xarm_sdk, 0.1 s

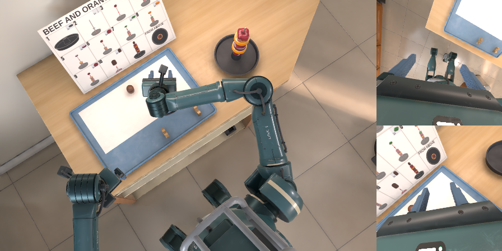R 595 -269 961, 52 -53 -67, -71 -71 1, 52. L 399 120 1167, 0 0 -100, 0 -100 0, 110. Base. Camera 210 3 2153, 15 -17 -97, -73 -69 0
right.set_servo_cartesian([595.4, -269.4, 961.0, 179.0, -47.7, -44.4])
right.set_gripper_position(405)
left.set_servo_cartesian([398.8, 120.3, 1166.5, -180.0, -0.2, 0.0])
left.set_gripper_position(850)
base.move(0.0, 0.0, 0.0)

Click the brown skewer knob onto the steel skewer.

right.set_servo_cartesian([625.5, -227.1, 945.0, 179.3, -47.7, -44.3])
left.set_servo_cartesian([398.8, 120.4, 1166.3, -180.0, -0.1, 0.0])
base.move(-0.2, 0.0, 0.0)
